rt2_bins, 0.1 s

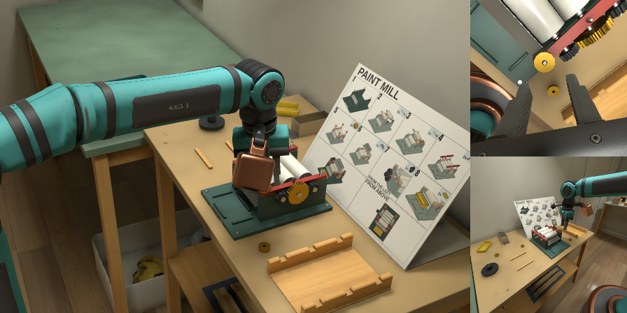R 573 216 137, 10 0 -99, 96 -28 10, 41. Camera 280 -737 844, 20 81 -55, 97 -23 1

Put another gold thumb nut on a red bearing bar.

0 126 123 126 124 123 157 160
